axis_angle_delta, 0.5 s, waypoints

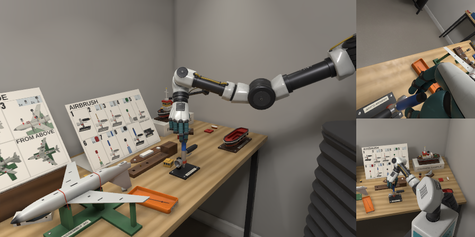R 571 -312 155, 0 0 -100, 10 99 0, 22, tips 15 28 124, 23 65 126, 6 66 125, -10 40 66, -21 39 60. Base. Camera 641 625 538, -5 -95 -31, -100 5 0

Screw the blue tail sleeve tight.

position: -0.1 0.0 0.0; rotation: -0.06 0.05 1.00 1.3; gripper: 1.4; thumb: 0.0 0.4 0.1; index: 0.0 -0.5 0.0; middle: 0.0 -0.4 0.1; ring: 0.0 0.0 0.0; little: 0.1 0.0 0.0
base: 0.0 0.0 0.0
